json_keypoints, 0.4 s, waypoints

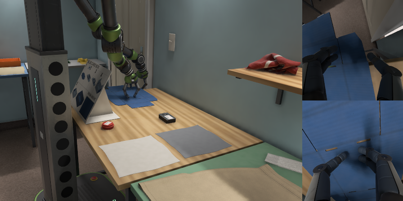R 445 118 25, 0 0 -100, -93 38 0, 26, tips 0 -22 146, 12 21 147, -12 21 146. L 620 300 18, -10 42 -90, 82 -47 -31, 72, tips 0 45 146, 12 -44 147, -12 -44 147. Base. Camera -481 -1243 537, 60 74 -32, 78 -62 3
{"right": {"points": [444.7, 118.1, 144.8, 466.2, 109.4, 24.8, 423.2, 126.8, 24.8], "thumb": [0.0, -22.5, 145.7], "index": [11.5, 21.0, 147.1], "middle": [-11.5, 21.0, 146.1]}, "left": {"points": [632.3, 249.9, 126.3, 657.8, 278.5, 3.7, 582.2, 322.0, 32.5], "thumb": [0.0, 45.1, 145.7], "index": [11.5, -44.0, 146.8], "middle": [-11.5, -43.8, 146.8]}, "base": [0.0, 0.0, 0.000]}

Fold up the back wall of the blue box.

{"right": {"points": [444.5, 117.8, 130.4, 465.8, 109.1, 10.4, 423.1, 126.5, 10.4], "thumb": [0.0, -22.6, 145.8], "index": [11.5, 21.4, 147.3], "middle": [-11.5, 20.9, 146.2]}, "left": {"points": [631.5, 249.5, 122.8, 657.2, 277.9, 0.1, 581.4, 321.6, 28.9], "thumb": [0.0, 45.0, 145.6], "index": [11.5, -44.3, 146.8], "middle": [-11.5, -44.2, 146.8]}}
